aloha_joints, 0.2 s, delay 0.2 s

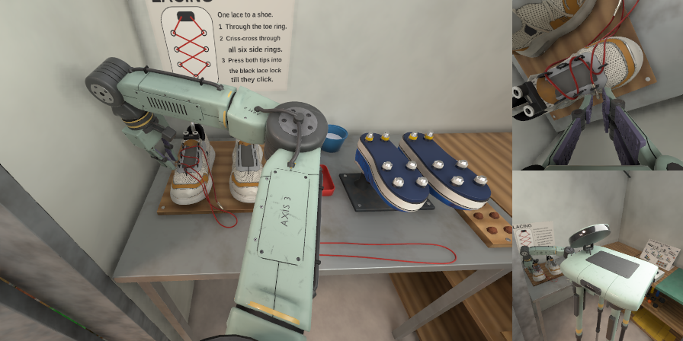R joints 37 107 -83 93 92 -100 10, 786 60 117, 19 -19 -96, -69 67 -27, 16. Torso joints 598. Base. Head -17 41. Camera 236 -25 516, 72 -22 -66, -29 -96 0
[0.640, 1.862, -1.443, 1.620, 1.599, -1.739, 0.172, 0.13, 0.598, 0.000, 0.000, 0.000, -0.299, 0.722]

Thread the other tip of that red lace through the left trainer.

[0.645, 1.856, -1.447, 1.630, 1.587, -1.730, 0.176, 0.00, 0.598, 0.000, 0.000, 0.000, -0.298, 0.721]
